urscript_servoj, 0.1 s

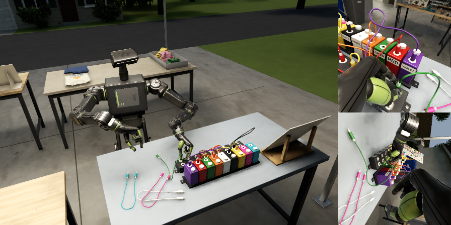R joints 90 18 -69 58 106 -60 -92, 660 5 217, 65 25 -72, -36 93 0, 13, tips 15 27 124, 15 66 125, 7 43 74, -10 40 66, -21 39 60. L joints 56 44 -54 96 21 -69 117, 656 250 80, 58 -41 -71, -58 -82 0, 1, tips 15 -36 124, 16 -58 126, 7 -44 64, -10 -43 57, -22 -41 52. Torso joints 362. Base. Camera 1611 -34 935, -85 19 -49, 24 97 -4
servoj([1.5634, 0.3120, -1.2008, 1.0195, 1.8580, -1.0421, -1.5991]) # right
rq_move(221) # right
set_thumb([0.015, 0.027, 0.124]) # right
set_index([0.015, 0.066, 0.125]) # right
set_middle([0.007, 0.043, 0.074]) # right
set_ring([-0.010, 0.040, 0.066]) # right
set_little([-0.021, 0.039, 0.060]) # right
servoj([0.9746, 0.7684, -0.9454, 1.6776, 0.3724, -1.1993, 2.0335]) # left
rq_move(253) # left
set_thumb([0.015, -0.036, 0.124]) # left
set_index([0.016, -0.058, 0.126]) # left
set_middle([0.007, -0.044, 0.064]) # left
set_ring([-0.010, -0.043, 0.057]) # left
set_little([-0.022, -0.041, 0.052]) # left
set_torso([0.362])
set_base([0.000, 0.000, 0.0000])

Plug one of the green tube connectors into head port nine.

set_index([0.014, 0.067, 0.126]) # right
set_middle([0.006, 0.043, 0.073]) # right
rq_move(255) # left
set_thumb([0.016, -0.044, 0.121]) # left
set_index([0.017, -0.050, 0.123]) # left
set_little([-0.021, -0.041, 0.051]) # left
set_base([0.000, 0.000, 0.0001])
